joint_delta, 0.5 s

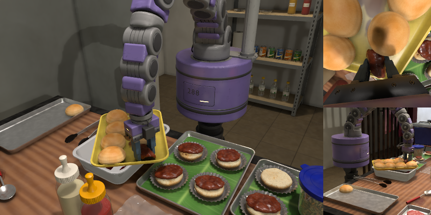R joints -6 19 7 22 -13 12 -61, 570 1 90, -1 0 -100, -92 39 1, 42. Torso joints 150. Base. Camera 1095 409 592, -75 -48 -46, -52 85 -4

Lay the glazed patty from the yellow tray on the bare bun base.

R485484496496511521512499
